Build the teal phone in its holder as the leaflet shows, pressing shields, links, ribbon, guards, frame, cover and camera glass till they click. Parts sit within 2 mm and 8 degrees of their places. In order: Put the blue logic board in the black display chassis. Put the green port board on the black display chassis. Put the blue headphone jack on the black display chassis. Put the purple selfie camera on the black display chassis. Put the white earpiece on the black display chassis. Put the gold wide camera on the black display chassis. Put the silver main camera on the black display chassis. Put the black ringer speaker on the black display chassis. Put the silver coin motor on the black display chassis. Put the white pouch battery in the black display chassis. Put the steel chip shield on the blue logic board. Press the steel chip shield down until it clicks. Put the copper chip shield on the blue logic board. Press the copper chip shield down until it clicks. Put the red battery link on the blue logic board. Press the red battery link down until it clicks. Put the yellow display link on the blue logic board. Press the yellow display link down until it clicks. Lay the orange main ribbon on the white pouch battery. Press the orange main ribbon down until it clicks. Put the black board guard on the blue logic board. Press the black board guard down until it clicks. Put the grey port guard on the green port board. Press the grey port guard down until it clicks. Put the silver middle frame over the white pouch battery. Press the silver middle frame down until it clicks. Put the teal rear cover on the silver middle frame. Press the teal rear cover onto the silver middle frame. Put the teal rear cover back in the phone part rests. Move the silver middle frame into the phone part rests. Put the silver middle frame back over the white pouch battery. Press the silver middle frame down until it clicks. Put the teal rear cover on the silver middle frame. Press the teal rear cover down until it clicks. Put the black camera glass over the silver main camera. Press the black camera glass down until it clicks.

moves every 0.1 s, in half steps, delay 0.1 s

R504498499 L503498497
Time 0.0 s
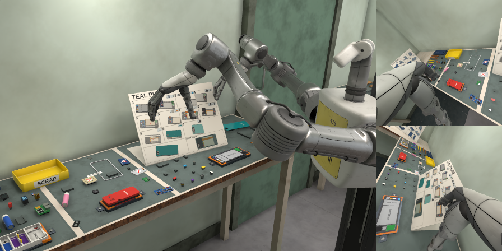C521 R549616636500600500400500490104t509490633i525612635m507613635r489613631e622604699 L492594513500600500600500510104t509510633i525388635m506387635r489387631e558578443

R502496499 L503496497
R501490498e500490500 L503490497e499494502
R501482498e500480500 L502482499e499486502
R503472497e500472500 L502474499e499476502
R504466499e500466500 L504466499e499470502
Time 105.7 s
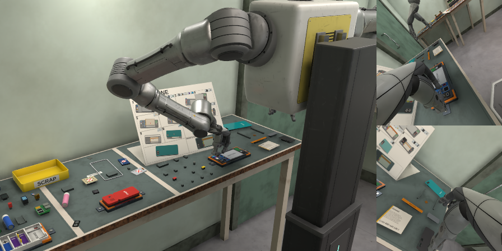C521 R611639644500600500436500576104t509490633i525612635m507613635r489613631e690528615 L536659584500600500432500427005t517465622i518434624m507453578r489457571e454567523

L498494501m500500502
hold
L499498498
hold
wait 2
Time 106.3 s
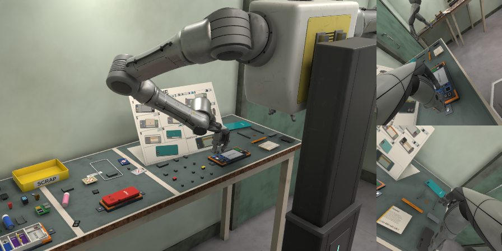C521 R611639644500600500436500576104t509490633i525612635m507613635r489613631e690528615 L536659584500600500432500427005t517465623i518434624m507453580r489457571e454566524

L481498485500494500500t500503500i500497500
L456498474500486500500t499506500i499495500
L428500457500478500500t499505500e461508422
L408500446500470500500e455504401
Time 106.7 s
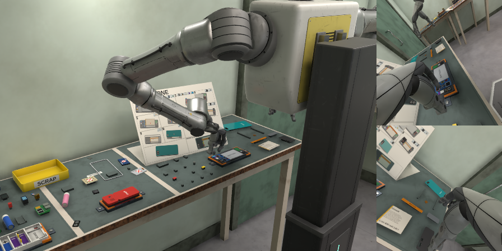C521 R611640644500600500436500576104t509490633i525612635m507613635r489613631e690528615 L528659580500600500438500421012t516469622i518429624m507453580r489457571e449567514

L398500439500468500500i500499500e457502388
L396500440500468500500e463498386
L398500441500468500500e472498387
L399500443501466502500e479496389
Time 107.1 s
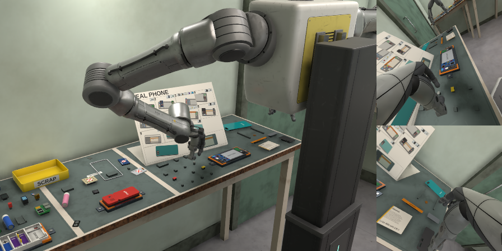C521 R611639644500600500436500576104t509490633i525612635m507613635r489613631e690528615 L507659568501600500458500409013t516470623i518428624m507453580r489457571e441567491

L398500441501466502500e484490394
L398500439500468500500e489486397
L398500441500468500500e495484403
L399500443501468502500e500482410
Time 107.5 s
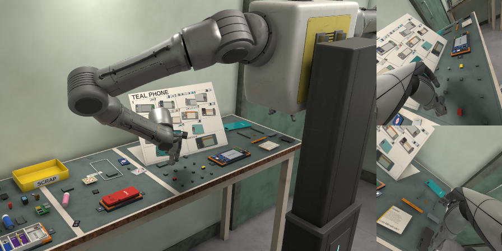C521 R611639644500600500436500576104t509490633i525612635m507613635r489613631e690528615 L486659557501600500480500402013t516470623i518428624m507453580r489457571e438564469

L398500441501466502500e503480415
L398500441500466500500
L398498441500468500500
L399498443501468502500
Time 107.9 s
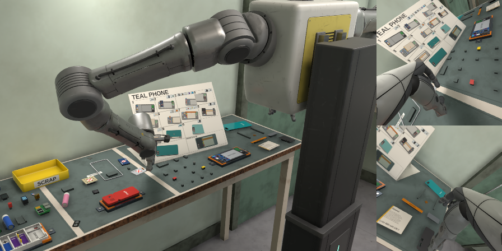C521 R611639644500600500436500576104t509490633i525612635m507613635r489613631e690528615 L464659546501600500504500400013t516470623i518428624m507453580r489457571e439560452

L399500443501468502500
L398500441501468502500
L398500441500468500500e511482453
L401500442500466500500e509482462
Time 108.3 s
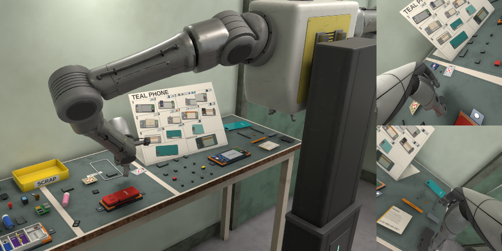C521 R611639644500600500436500576104t509490633i525612635m507613635r489613631e690528615 L443659534501600500527500404013t516470623i518428624m507453580r489457571e442556440

L399500443501466502500e510486465
L403500444501468502500
L425502454501476502500
L449506470501484502500
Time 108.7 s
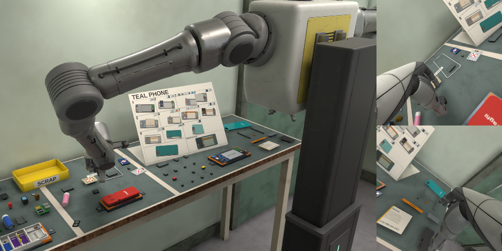C521 R611639644500600500436500576104t509490633i525612635m507613635r489613631e690528615 L424659524501600500547500412013t516470623i518428624m507453580r489457571e444554433

L474510485500492500500
L492512494500496500500
L500508500
L502504499
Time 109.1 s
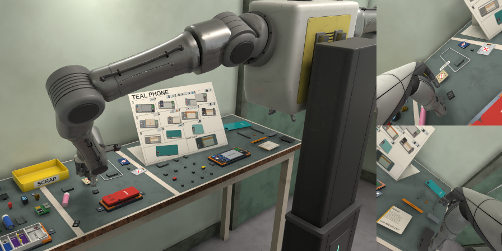C521 R611639644500600500436500576104t509490633i525612635m507613635r489613631e690528615 L420661522501600501551500414013t516470623i518428624m507453580r489457571e445556433

hold
L501500498
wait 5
L502498499
hold
hold
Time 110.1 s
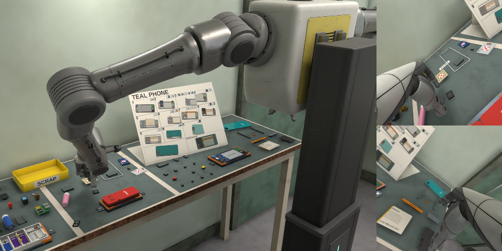C521 R611639644500600500436500576104t509490633i525612635m507613635r489613631e690528615 L420662522500600500551500414013t516470623i518428624m507453580r489457571e445556433

hold
L506510500
L509520503498498501500
L514534504
L514538506
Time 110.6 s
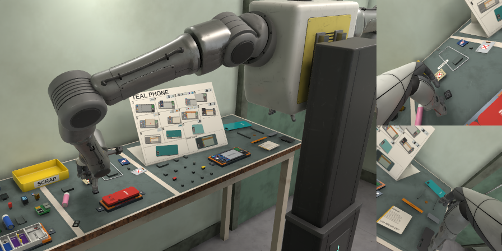C521 R611639644500600500436500576104t509490633i525612635m507613635r489613631e690528615 L422666523500600500551500414013t516470623i518428624m507453580r489457571e445560434

L509534501
L502520499
L501510498
L502504499
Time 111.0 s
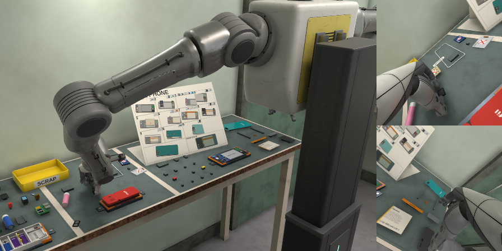C521 R611639644500600500436500576104t509490633i525612635m507613635r489613631e690528615 L423671523500600500551499414013t516470623i518428624m507453580r489457571e447565435

hold
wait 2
Lt500496500i500504500
Lt501494500i501505500
Li501505500
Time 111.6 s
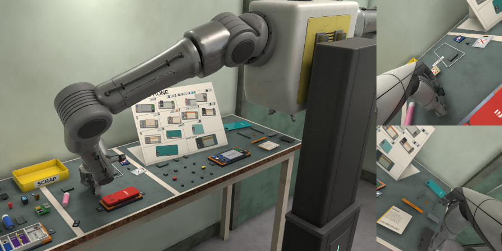C521 R611639644500600500436500576104t509490633i525612635m507613635r489613631e690528615 L423671524500600500551500414011t516469623i518430624m507453580r489457571e447565435

L501500498t501494500i501505500
Lt501494500i500505500
Lt500499499i500501499
Lt500498499i500502499m500500498r500500499
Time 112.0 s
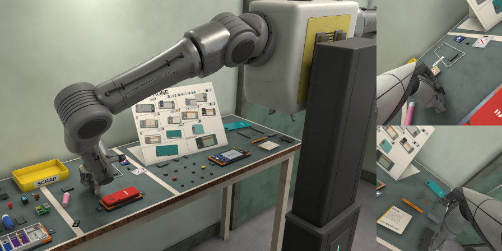C521 R611639644500600500436500576104t509490633i525612635m507613635r489613631e690528615 L423671524500600500551500414004t517464623i519434625m507453580r489457571e447565435

Lm500500497r500499498
L499498498m500500497r500499497
L499496498m500500498
L501490498
